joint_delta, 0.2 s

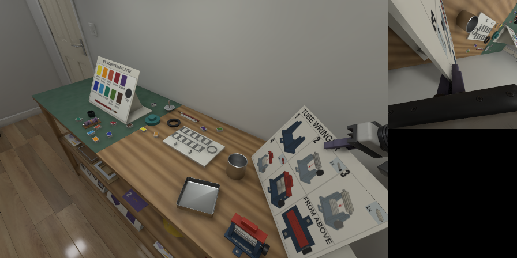R joints 92 76 -55 84 105 -91 1, 669 -397 246, 59 41 -70, -1 87 50, 3. Torso joints 660. Base. Head 0 37. Camera 257 -1 616, 80 0 -60, 0 -100 0

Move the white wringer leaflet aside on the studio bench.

R501497500501500500499497
